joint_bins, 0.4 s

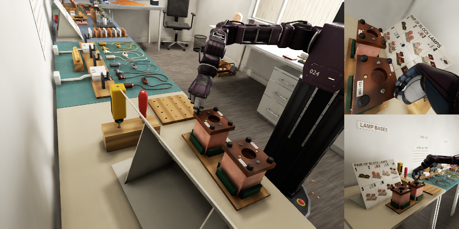R joints 83 46 -85 87 78 -53 13, 600 -159 143, 0 1 -100, 86 50 1, 9, tips 13 27 104, 20 48 106, 5 49 105, -9 36 47, -19 35 43. Torso joints 621. Base. Camera 1048 235 519, -53 -63 -57, -81 58 10

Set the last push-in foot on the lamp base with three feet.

127 128 128 127 128 129 128 0 128 128 128 128 128 128 128 128 128 128 128 128 128 128 128 128 128 128 128
